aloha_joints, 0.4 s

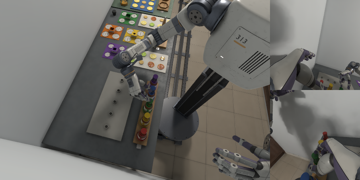R joints -10 32 11 113 92 -86 -7, 350 -209 173, -43 64 -64, 83 56 1, 22, tips 15 22 124, 14 74 126, 6 43 74, -10 40 66, -21 39 60. L joints 15 24 8 131 85 -75 24, 425 113 413, -9 -85 -52, -85 34 -41, 96, tips 15 11 123, 21 -104 125, 4 -104 125, -13 -105 122, -28 -103 103. Torso joints 851. Base. Camera 662 -72 860, -37 -27 -89, -67 74 5
[0.260, 0.426, 0.143, 2.293, 1.490, -1.304, 0.418, 1.00, 0.015, 0.011, 0.123, 0.021, -0.104, 0.125, 0.004, -0.104, 0.125, -0.013, -0.105, 0.122, -0.028, -0.103, 0.103, -0.177, 0.557, 0.196, 1.980, 1.599, -1.504, -0.121, 0.23, 0.015, 0.022, 0.124, 0.014, 0.074, 0.126, 0.006, 0.043, 0.074, -0.010, 0.040, 0.066, -0.021, 0.039, 0.060, 0.851, 0.000, 0.000, 0.000]

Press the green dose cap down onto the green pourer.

[0.262, 0.425, 0.140, 2.291, 1.488, -1.304, 0.418, 1.00, 0.015, 0.011, 0.123, 0.021, -0.103, 0.125, 0.004, -0.105, 0.125, -0.013, -0.105, 0.122, -0.028, -0.103, 0.103, -0.063, 0.583, 0.266, 1.885, 1.705, -1.499, 0.094, 0.22, 0.015, 0.022, 0.124, 0.015, 0.072, 0.125, 0.007, 0.043, 0.074, -0.010, 0.041, 0.065, -0.021, 0.039, 0.060, 0.851, 0.000, 0.000, 0.000]
